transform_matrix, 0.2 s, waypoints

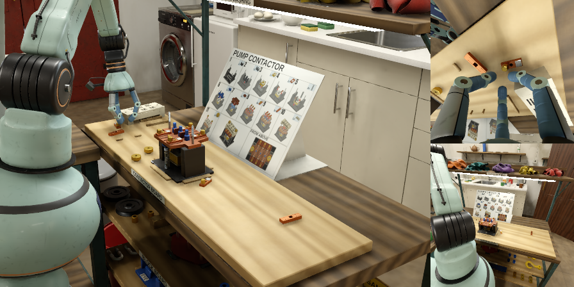R 309 396 56, 1 -21 -98, 84 54 -10, 24, tips 0 -20 147, 17 10 147, -17 10 146. Base. Camera -238 -1069 589, 48 79 -37, 86 -52 0
matrix: -0.546 0.838 0.010 0.309 0.818 0.536 -0.206 0.396 -0.178 -0.104 -0.978 0.056; gripper: 0.024; thumb: 0.000 -0.020 0.147; index: 0.017 0.010 0.147; middle: -0.017 0.010 0.146
base: 0.000 0.000 0.000

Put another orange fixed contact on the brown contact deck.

matrix: -0.548 0.836 0.011 0.310 0.817 0.538 -0.206 0.396 -0.178 -0.104 -0.978 0.047
